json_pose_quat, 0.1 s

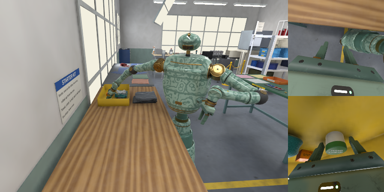R 98 -861 824, 12 -48 -87, 98 22 1, 80. L 337 231 999, 13 -24 -96, -87 -49 1, 50. Base. Camera 1321 380 1518, -79 -49 -36, -53 85 2
{"right": {"position": [0.098, -0.861, 0.824], "rotation": [0.205, 0.605, 0.753, -0.155], "gripper": 0.080}, "left": {"position": [0.337, 0.231, 0.999], "rotation": [0.072, 0.856, -0.499, 0.117], "gripper": 0.050}, "base": [0.000, 0.000, 0.000]}

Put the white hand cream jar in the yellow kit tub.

{"right": {"position": [0.097, -0.858, 0.829]}}
